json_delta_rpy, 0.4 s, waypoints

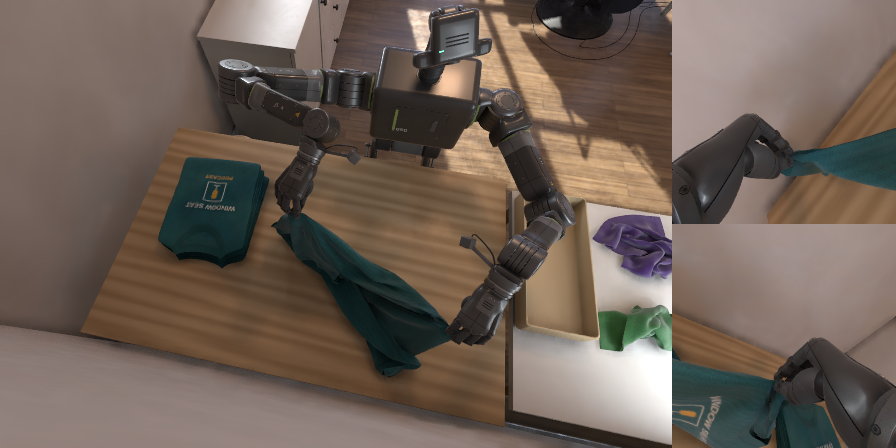R 481 -275 278, 32 -10 -94, 89 -30 34, 0, tips 15 40 125, 22 52 126, 2 47 125, -13 47 122, -28 49 110. L 686 143 256, 30 -14 -94, -86 39 -33, 0, tips 15 -41 125, 21 -55 126, 4 -54 126, -13 -47 121, -28 -49 109. Base. Camera 833 -89 1070, -39 -9 -92, -21 98 -1

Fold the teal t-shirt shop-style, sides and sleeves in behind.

{"right": {"position": {"x": 20.1, "y": -3.1, "z": 25.2}, "rotation": {"roll": -0.1, "pitch": -0.4, "yaw": 0.1}, "thumb": {"thumb_x": 4.9, "thumb_y": 37.2, "thumb_z": -20.0}, "index": {"index_x": -3.3, "index_y": -24.6, "index_z": -12.2}, "middle": {"middle_x": 2.9, "middle_y": -9.6, "middle_z": -5.3}, "ring": {"ring_x": 0.0, "ring_y": 0.4, "ring_z": 0.0}, "little": {"little_x": 0.1, "little_y": 0.5, "little_z": -0.4}}, "left": {"position": {"x": -7.3, "y": 25.3, "z": 47.0}, "rotation": {"roll": -1.8, "pitch": -4.8, "yaw": 3.7}, "thumb": {"thumb_x": 5.2, "thumb_y": -37.3, "thumb_z": -20.6}, "index": {"index_x": -1.4, "index_y": 22.6, "index_z": -10.8}, "middle": {"middle_x": 0.5, "middle_y": 10.8, "middle_z": -5.3}, "ring": {"ring_x": 0.0, "ring_y": 0.1, "ring_z": 0.0}}, "base": {"forward": 0.2, "left": 0.2, "turn_left": 0.0}}
